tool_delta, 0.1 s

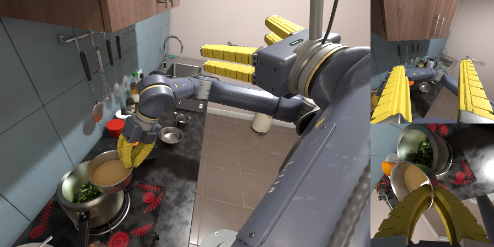R -132 450 340, -33 91 -27, 71 42 56, 2. L 108 78 354, -37 7 93, 86 -35 37, 110. Camera 782, 6 63 78, 100 -10 0

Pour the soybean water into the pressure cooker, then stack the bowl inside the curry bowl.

R505462521501502503498 L500500500500500500501
